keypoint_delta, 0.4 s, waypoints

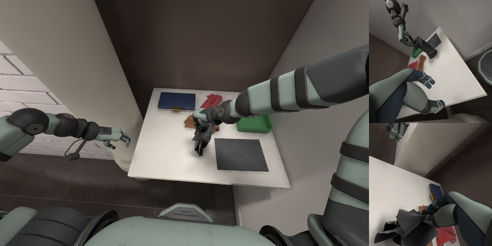R 60 486 327, -1 100 0, -63 0 78, 0, tips 9 33 105, 20 41 105, 5 45 106, -9 36 47. L -260 517 257, 1 100 1, -94 1 -33, 40, tips 13 -13 105, 20 -65 106, 5 -65 105, -8 -34 56. Base. Head 5 54. Camera 671, 0 81 58, 100 0 0

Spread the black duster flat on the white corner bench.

R471526503499500500497499498t508534481i496486492m498482489r500500501 L500500500505500502496500499t500500500i500500500r500500499 B500500500
